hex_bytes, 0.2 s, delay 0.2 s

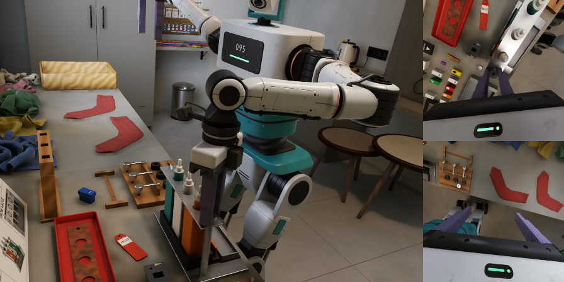R -197 167 1265, 0 100 0, -54 0 84, 128. L 40 418 592, 0 100 0, 44 0 90, 25. Base. Camera 1362, 4 40 92, 99 -10 0

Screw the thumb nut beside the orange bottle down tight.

800800800800800800000801805801800803D67FFF800800800
